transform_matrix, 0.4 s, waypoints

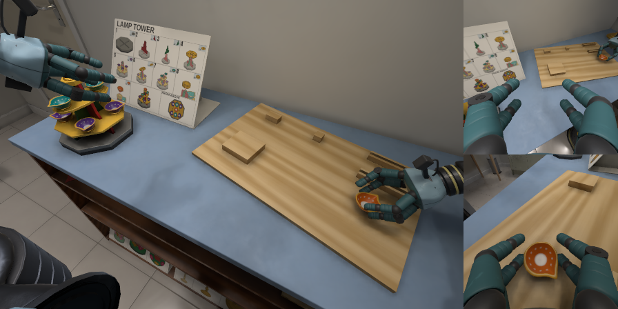R 532 -113 854, -28 77 -58, 94 35 0, 46, tips 19 -31 131, 19 31 131, -19 32 131, -19 -33 131. L 368 448 1094, 75 -35 -57, -42 -91 0, 64, tips 19 40 131, 19 -40 131, -19 -40 131, -19 40 131. Base. Head 27 45. Camera 125 38 1295, 63 32 -71, 45 -89 0
right matrix: -0.204 0.937 -0.283 0.532 0.539 0.349 0.767 -0.113 0.817 0.004 -0.576 0.854; gripper: 0.046; thumb: 0.019 -0.031 0.131; index: 0.019 0.031 0.131; middle: -0.019 0.032 0.131; ring: -0.019 -0.033 0.131
left matrix: 0.516 -0.422 0.746 0.368 -0.242 -0.907 -0.346 0.448 0.822 -0.002 -0.569 1.094; gripper: 0.064; thumb: 0.019 0.040 0.131; index: 0.019 -0.040 0.131; middle: -0.019 -0.040 0.131; ring: -0.019 0.040 0.131
base: 0.000 0.000 0.000
head: 0.470 0.786

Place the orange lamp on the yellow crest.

right matrix: -0.203 0.937 -0.283 0.532 0.538 0.349 0.767 -0.113 0.818 0.004 -0.575 0.907; index: 0.019 0.031 0.132; middle: -0.019 0.029 0.131; ring: -0.019 -0.029 0.130
left middle: -0.019 -0.041 0.131; ring: -0.019 0.041 0.131
head: 0.468 0.786
